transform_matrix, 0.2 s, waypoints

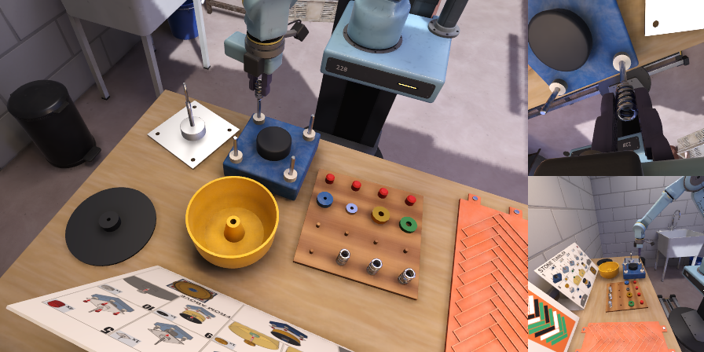R 511 -154 147, 0 0 -100, -21 -98 0, 18. Base. Camera 1013 39 605, -54 -20 -82, -38 93 3
matrix: 0.979 -0.206 0.001 0.511 -0.206 -0.979 0.000 -0.154 0.001 0.000 -1.000 0.147; gripper: 0.018
base: 0.000 0.000 0.000

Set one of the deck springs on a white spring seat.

matrix: 0.979 -0.206 0.001 0.511 -0.206 -0.979 0.000 -0.154 0.001 0.000 -1.000 0.143; gripper: 0.000
